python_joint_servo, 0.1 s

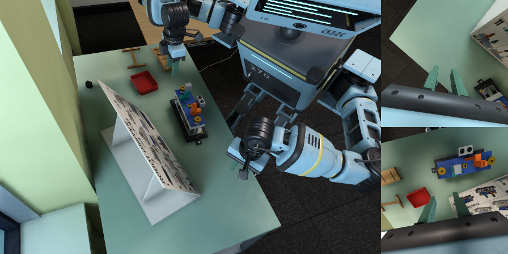R joints 136 61 -79 124 -72 104 92, 405 -268 214, 3 2 -100, 44 90 2, 40. L joints 125 34 -84 100 94 -97 74, 516 143 129, 0 -1 -100, 13 -99 1, 29. Torso joints 329. Base. Camera 943 226 874, -48 -33 -81, -67 74 9
right.servo_j([2.378, 1.066, -1.374, 2.170, -1.251, 1.811, 1.610])
right.gripper.move(0.040)
left.servo_j([2.183, 0.591, -1.466, 1.753, 1.639, -1.688, 1.294])
left.gripper.move(0.029)
torso.move(0.329)
base.move(0.000, 0.000, 0.000)

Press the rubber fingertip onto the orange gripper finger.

right.servo_j([2.336, 1.169, -1.398, 2.113, -1.344, 1.787, 1.754])
